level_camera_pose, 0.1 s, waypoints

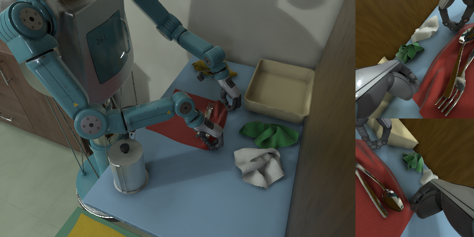R 114 770 652, -2 100 0, 99 2 -16, 0, tips 15 50 118, 20 56 123, 4 55 121. L 210 770 858, -1 100 1, -77 -2 64, 0, tips 16 -49 118, 21 -56 123, 4 -55 121. Base. Camera 1582, 0 70 72, 100 0 0
R529692413498600500599502484000t500500500i500500500m500500500 L552693464499600501423498564000t500500500i500500500m500500500 B500500500

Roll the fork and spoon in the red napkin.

R528693413498600501599502484000t503513494i500487495m500495500 L552693465498600501423498564000t503486493i499514495m501504499
